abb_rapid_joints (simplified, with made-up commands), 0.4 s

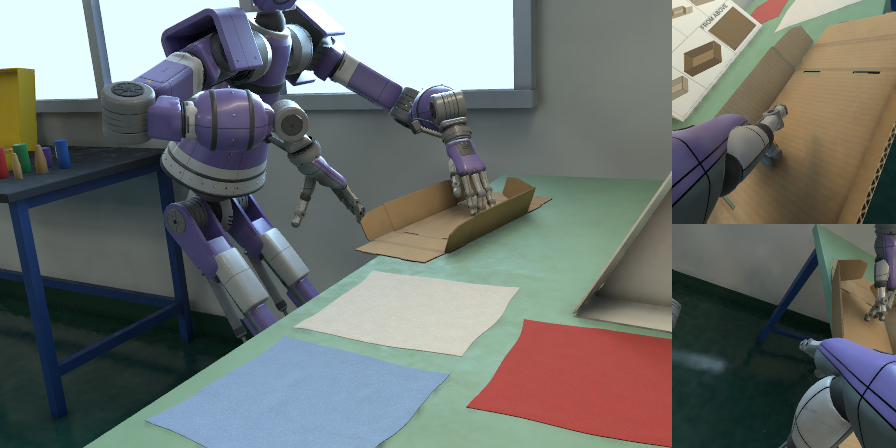R joints 44 78 -35 130 78 -61 -21, 341 -247 843, -10 -20 -97, 42 88 -22, 96, tips 15 -6 124, 24 142 99, 5 151 105, -13 129 111. L joints 77 28 -59 95 48 -68 11, 541 30 822, -5 6 -100, -73 68 8, 0, tips 55 -104 74, 19 -105 124, 3 -104 126, -15 -130 113. Torso joints 409. Base. Camera 1123 -1445 1228, -51 82 -27, 86 51 -8
T_ROB_R: MoveAbsJ [44.4,78.0,-35.4,129.8,77.9,-61.0,-20.8], v10, fine, tool0;
T_ROB_R: g_MoveTo 96.0;
T_ROB_R: Set_thumb [15.2,-6.4,124.4];
T_ROB_R: Set_index [24.3,142.0,99.2];
T_ROB_R: Set_middle [4.6,150.7,105.0];
T_ROB_R: Set_ring [-12.8,128.7,111.0];
T_ROB_L: MoveAbsJ [76.6,27.8,-58.8,94.5,48.1,-67.9,11.3], v10, fine, tool0;
T_ROB_L: g_MoveTo 0.0;
T_ROB_L: Set_thumb [55.4,-104.0,74.2];
T_ROB_L: Set_index [19.0,-105.1,124.3];
T_ROB_L: Set_middle [3.4,-103.7,125.8];
T_ROB_L: Set_ring [-15.4,-129.6,112.8];
Set_torso [408.6];
Set_base [0.0,0.0,0.0];

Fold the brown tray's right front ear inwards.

T_ROB_R: MoveAbsJ [43.9,77.9,-35.5,128.2,77.9,-60.0,-21.5], v20, fine, tool0;
T_ROB_R: Set_thumb [15.2,-6.5,124.4];
T_ROB_R: Set_index [24.3,142.8,98.5];
T_ROB_R: Set_middle [4.4,149.8,105.1];
T_ROB_R: Set_ring [-12.8,128.6,111.0];
T_ROB_L: MoveAbsJ [76.7,27.2,-59.4,92.9,48.5,-68.8,10.9], v20, fine, tool0;
T_ROB_L: Set_thumb [55.1,-103.8,74.2];
T_ROB_L: Set_index [19.1,-105.8,124.3];
T_ROB_L: Set_middle [6.1,-109.4,125.7];
T_ROB_L: Set_ring [-15.5,-129.5,112.6];
Set_base [0.1,0.1,0.0];
